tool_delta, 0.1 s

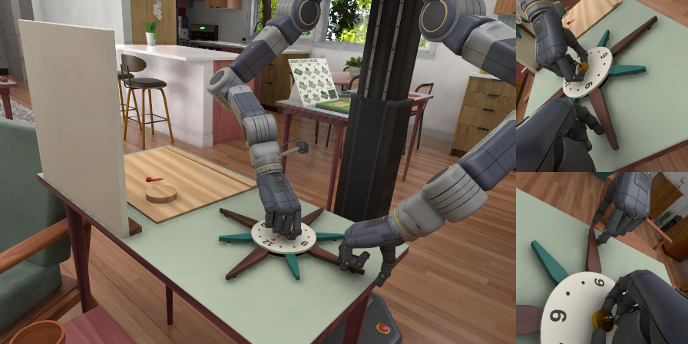R 81 421 697, 0 100 1, 45 1 -89, 10, tips 18 29 106, 18 63 107, 6 44 69, -10 40 61, -21 40 55. L 223 419 578, 0 100 0, 82 0 -58, 35, tips 15 -12 124, 15 -81 125, 7 -44 75, -10 -40 66, -22 -39 60. Base. Camera 1217, 2 37 93, 100 -6 0

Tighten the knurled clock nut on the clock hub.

R501500500499500539490t501510496i502488495m500500497r500500498l500500499 L500500500500500500501t500500500m500500500r500500499l500500500 B500500500
